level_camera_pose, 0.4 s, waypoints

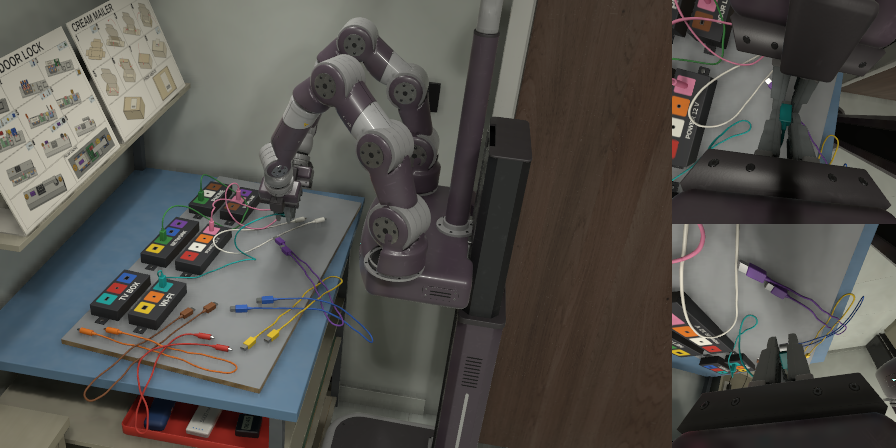R -70 938 1631, -12 85 -52, 98 1 -20, 15. L -76 925 1599, 8 89 44, 98 1 -20, 15. Base. Camera 1074, 3 51 86, 100 -6 0
R482734658488585448598501480015 L481731650508589544598501480015 B500500500

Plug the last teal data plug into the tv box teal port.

R483734658489585448598501480029 L481731650508589544598501480010
